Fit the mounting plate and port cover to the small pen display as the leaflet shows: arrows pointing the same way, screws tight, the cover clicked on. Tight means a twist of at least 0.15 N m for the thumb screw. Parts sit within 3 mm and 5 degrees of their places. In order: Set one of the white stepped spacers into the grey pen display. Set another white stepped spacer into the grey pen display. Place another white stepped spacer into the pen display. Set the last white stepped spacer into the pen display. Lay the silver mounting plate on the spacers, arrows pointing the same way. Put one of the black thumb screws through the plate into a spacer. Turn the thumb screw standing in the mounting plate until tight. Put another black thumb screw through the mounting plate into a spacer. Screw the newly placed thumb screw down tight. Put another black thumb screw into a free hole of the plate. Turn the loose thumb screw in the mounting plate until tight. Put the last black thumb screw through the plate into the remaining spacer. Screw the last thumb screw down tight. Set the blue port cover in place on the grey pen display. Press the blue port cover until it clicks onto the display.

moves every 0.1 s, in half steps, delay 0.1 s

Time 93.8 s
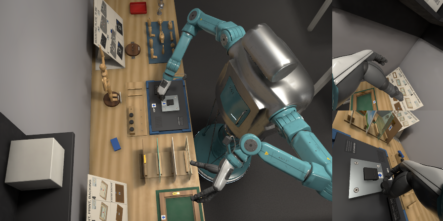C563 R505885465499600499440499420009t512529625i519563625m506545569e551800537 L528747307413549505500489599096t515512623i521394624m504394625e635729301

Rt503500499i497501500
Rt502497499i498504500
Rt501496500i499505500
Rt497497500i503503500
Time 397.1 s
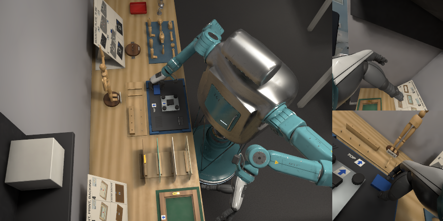C563 R494890482501599488400500493027t515517625i515576626m507543568e572809527 L539747287414549484476489596096t515512623i521394624m504394625e644728308

R500490500m499500506
R500486500
R500484500
R500488500
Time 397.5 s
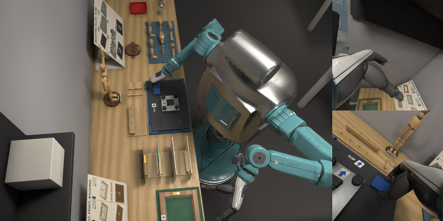C563 R494887482501599488400500493026t515518625i515575626m506543574e572808527 L539747287414549484476489596096t515512623i521394624m504394625e644728308

hold
R500498500
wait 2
Rt500503500i500495500
R503502500t500509500i500490500
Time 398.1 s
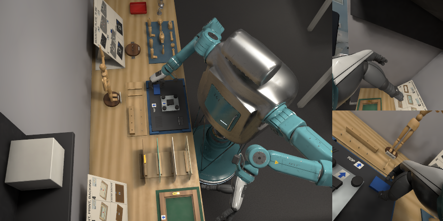C563 R494886482501599488400500493026t515518625i515575626m506543574e572807528 L539747287414549484476489596096t515512623i521394624m504394625e644728308

R503506500t500512500i500488500
R500510500t500511500i500493500
R498512499t500505500i500495500
R500516500t500502499i500495499
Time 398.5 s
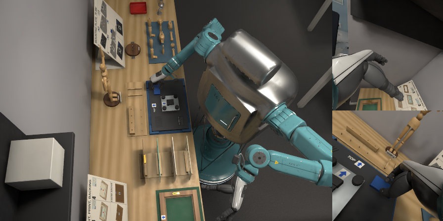C563 R494887482500599488400500493010t515529625i515564626m506543574e572808527 L539747287414549484476489596096t515512623i521394624m504394625e644728308

R503520500t501507497i501490497m500500499
R504524501500500497500t501512496i502488496m501500497
Rt501512497
Rt502517496i502486496m500500497
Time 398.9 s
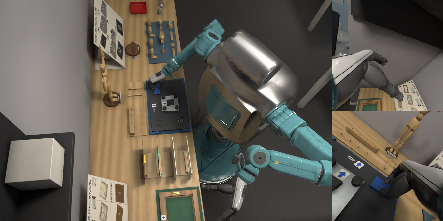C563 R494888481500599487400499493008t514527624i516558624m506543572e572809527 L539747287414549484476489596096t515512623i521394624m504394625e644728308

Rt503521493i503486494m500500497
Rt503518494i502491496m500500497
Rt500499502i497516505m500500502
Rt500497502i497518506m500500506
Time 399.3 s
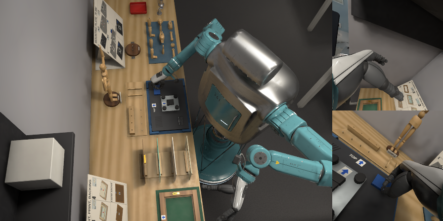C563 R496889482502599488400501493000t515534622i519545619m507543568e572808527 L540747287414549484476489596096t515512623i521394624m504394625e644728308

Rt500497503
Rt501499502i498511503m500500502
Ri498511503m500500501
R497502500500500500500i498510503
